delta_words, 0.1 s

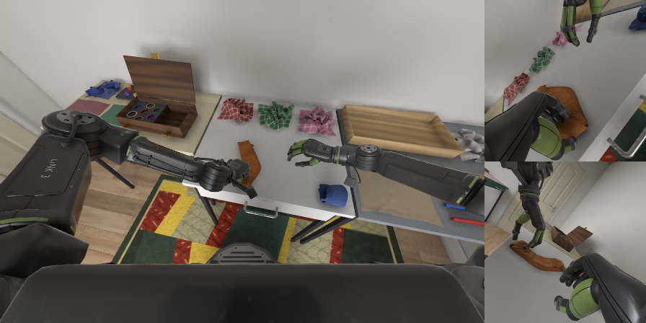R 200 510 359, -45 87 22, -78 -50 39, 24, tips 15 27 124, 21 66 125, 4 66 125, -13 67 122, -27 68 110. L -6 554 294, 1 100 3, -49 3 -87, 32, tips 15 -23 125, 21 -70 126, 4 -71 125, -13 -71 121, -27 -73 109. Base. Head 0 55. Camera 1361, 0 82 57, 100 0 0

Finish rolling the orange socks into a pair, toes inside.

R right 0t500500500i501500500r500500500l500500500 L left 1 down 4 near 2 tipnear 5 tipleft 3 open 1t500501500i500500500m500500500r500500500l500500500 B500500500 E499500
